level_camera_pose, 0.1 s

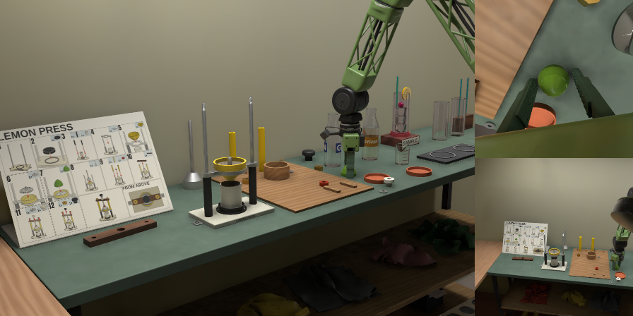R 343 531 1772, 0 100 0, 9 0 100, 61. Base. Camera 536, -1 25 97, 100 3 0
R586633693500600500509500600061 B500500500

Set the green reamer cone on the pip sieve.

R586633693500600500509500600045
